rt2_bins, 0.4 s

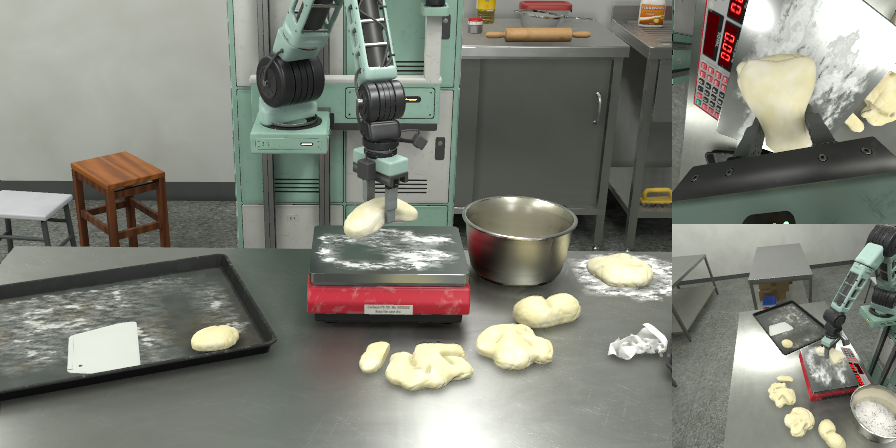R 588 76 986, 0 0 -100, 78 63 0, 51. Camera 2272 35 1661, -92 -2 -38, -3 100 0

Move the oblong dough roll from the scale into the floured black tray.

0 129 119 129 128 128 127 140
